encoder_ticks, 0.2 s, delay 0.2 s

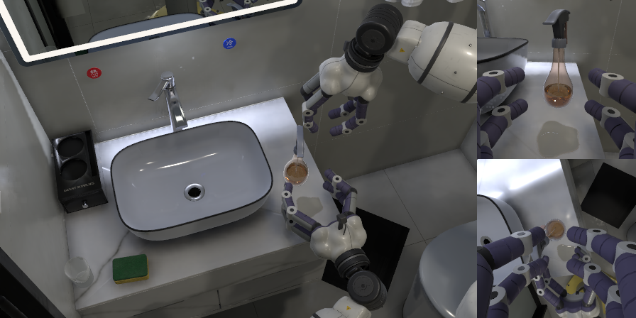R joints 101 24 -90 65 -79 84 -27, 912 -177 959, 13 21 -97, -35 -90 -24, 33, tips 29 -29 235, 29 29 235, -29 30 235, -29 -29 235. L joints 25 -4 -57 94 -55 -65 156, 816 -104 786, 100 0 -7, 0 -100 0, 100, tips 29 63 235, 29 -63 234, -29 -63 235, -29 63 235. Torso joints 514. Camera 144 326 2032, 55 -18 -81, -34 -94 -3
3193,2320,1023,2788,1147,3003,1743,33,29,-29,235,29,29,235,-29,30,235,-29,-29,235,2337,2004,1401,3114,1417,1304,3820,100,29,63,235,29,-63,234,-29,-63,235,-29,63,235,514

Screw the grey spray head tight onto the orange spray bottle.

3209,2139,981,2579,1143,3127,1696,33,29,-29,235,29,30,235,-29,30,235,-29,-30,235,2343,1989,1408,3075,1411,1310,3835,100,29,63,235,29,-62,235,-29,-63,235,-29,63,235,514
